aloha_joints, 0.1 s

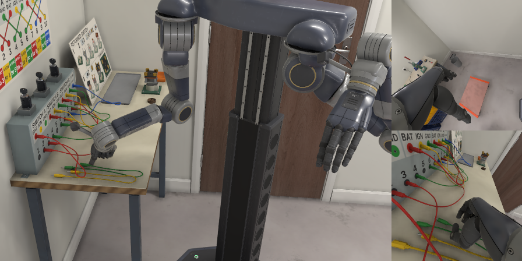R joints -42 -12 53 94 -30 -104 144, 254 -435 26, 17 -33 -93, -88 -47 0, 5, tips 18 33 106, 18 62 108, 6 44 74, -10 40 66, -21 39 60. L joints -75 -66 145 130 94 -111 14, 266 368 406, 0 0 -100, -100 0 0, 96, tips 15 12 123, 21 -106 124, 4 -106 125, -13 -107 122, -28 -104 102. Torso joints 702. Base. Camera 1074 550 885, -72 -48 -50, -58 81 5
[-1.316, -1.160, 2.535, 2.270, 1.644, -1.940, 0.237, 1.00, 0.015, 0.012, 0.123, 0.021, -0.106, 0.124, 0.004, -0.106, 0.125, -0.013, -0.107, 0.122, -0.028, -0.104, 0.102, -0.734, -0.205, 0.931, 1.635, -0.517, -1.807, 2.518, 0.06, 0.018, 0.033, 0.106, 0.018, 0.062, 0.108, 0.006, 0.044, 0.074, -0.010, 0.040, 0.066, -0.021, 0.039, 0.060, 0.702, 0.000, 0.000, 0.000]

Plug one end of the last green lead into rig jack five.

[-1.315, -1.159, 2.534, 2.271, 1.644, -1.940, 0.236, 1.00, 0.015, 0.012, 0.123, 0.021, -0.106, 0.124, 0.004, -0.106, 0.125, -0.013, -0.107, 0.122, -0.028, -0.104, 0.102, -0.728, -0.190, 0.941, 1.609, -0.515, -1.792, 2.517, 0.06, 0.018, 0.033, 0.107, 0.017, 0.062, 0.107, 0.006, 0.044, 0.074, -0.010, 0.040, 0.066, -0.021, 0.039, 0.060, 0.702, 0.000, 0.000, 0.000]
